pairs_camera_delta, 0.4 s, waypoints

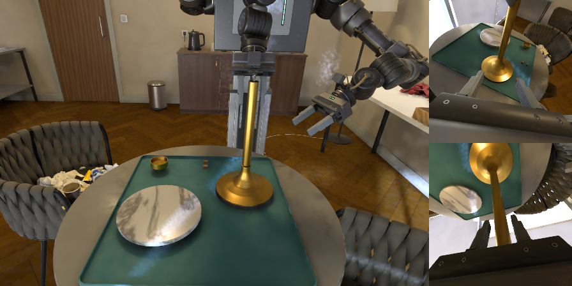R 97 -111 669, -5 100 -8, 100 5 -7, 44. L 264 -52 755, -82 58 4, -27 -44 86, 70. Base. Camera 1250, 2 -89 -46

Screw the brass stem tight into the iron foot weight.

R: position x=+1 y=-18 z=-7 rotation rx=+24.1 ry=+13.7 rz=+1.8 | L: position x=+0 y=+0 z=+0 | base forward=+0 left=+0 turn_left=+0.0
